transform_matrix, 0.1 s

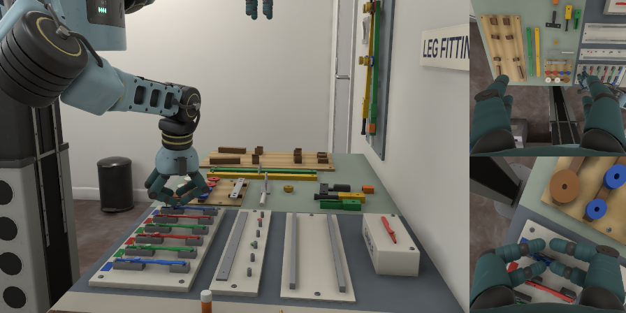R 279 -100 13, -10 19 -98, 89 45 0, 4, tips 19 -10 108, 19 10 109, -19 10 108, -19 -10 109. L 434 125 409, 0 0 -100, 0 -100 0, 112, tips 19 66 131, 19 -66 131, -19 -66 131, -19 66 131. Base. Camera 515 -957 316, -13 97 -23, 99 13 -1
right matrix: -0.436 0.895 -0.098 0.279 0.875 0.447 0.187 -0.100 0.212 -0.004 -0.977 0.013; gripper: 0.004; thumb: 0.019 -0.010 0.108; index: 0.019 0.010 0.109; middle: -0.019 0.010 0.108; ring: -0.019 -0.010 0.109
left matrix: 1.000 0.000 -0.002 0.434 0.000 -1.000 0.001 0.125 -0.002 -0.001 -1.000 0.409; gripper: 0.112; thumb: 0.019 0.066 0.131; index: 0.019 -0.066 0.131; middle: -0.019 -0.066 0.131; ring: -0.019 0.066 0.131
base: 0.000 0.000 0.000

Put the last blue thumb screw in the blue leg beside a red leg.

right matrix: -0.437 0.894 -0.097 0.279 0.874 0.448 0.189 -0.100 0.213 -0.002 -0.977 0.013; gripper: 0.008; thumb: 0.019 -0.012 0.109; index: 0.019 0.012 0.109; middle: -0.019 0.012 0.109; ring: -0.019 -0.012 0.109
left matrix: 1.000 0.000 -0.001 0.434 0.000 -1.000 0.002 0.126 -0.001 -0.002 -1.000 0.409
